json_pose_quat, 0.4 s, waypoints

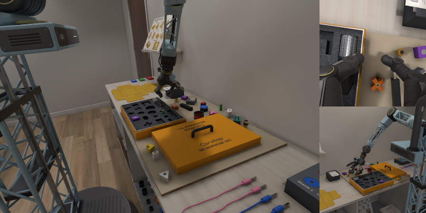R 603 363 857, -2 46 -89, 97 22 9, 35, tips 0 -30 176, 30 124 157, 0 28 178, -30 120 161. Base. Camera 353 -745 1242, 17 91 -39, 97 -22 -9
{"arm": {"position": [0.603, 0.363, 0.857], "rotation": [0.156, -0.597, -0.766, -0.181], "gripper": 0.035, "thumb": [0.000, -0.030, 0.176], "index": [0.030, 0.124, 0.157], "middle": [0.000, 0.028, 0.178], "ring": [-0.030, 0.120, 0.161]}, "base": [0.000, 0.000, 0.000]}

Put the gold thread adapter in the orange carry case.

{"arm": {"position": [0.673, 0.399, 0.847], "rotation": [0.024, -0.593, -0.804, -0.037], "gripper": 0.019, "thumb": [0.000, -0.024, 0.174], "index": [0.030, 0.122, 0.160], "middle": [0.000, 0.020, 0.176], "ring": [-0.030, 0.123, 0.158]}, "base": [0.000, 0.000, 0.001]}
